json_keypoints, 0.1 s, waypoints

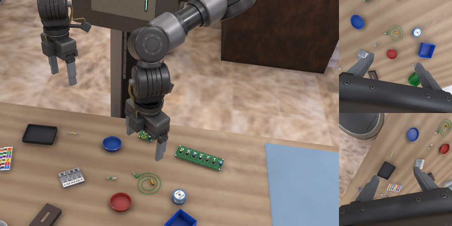R 425 -90 225, 15 12 -98, 55 81 18, 83. L 611 199 222, -2 -2 -100, 56 83 -3, 99. Camera 1346 343 1033, -73 -9 -68, -21 97 9
{"right": {"points": [407.2, -105.0, 342.7, 396.6, -132.3, 215.4, 453.4, -48.5, 234.4]}, "left": {"points": [613.4, 201.1, 341.7, 644.1, 248.1, 220.0, 577.0, 149.9, 223.4]}}

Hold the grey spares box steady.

{"right": {"points": [418.4, -103.5, 326.1, 407.0, -120.3, 197.1, 477.0, -49.2, 222.8]}, "left": {"points": [616.7, 184.7, 326.7, 654.4, 223.2, 204.1, 571.0, 138.5, 209.6]}}
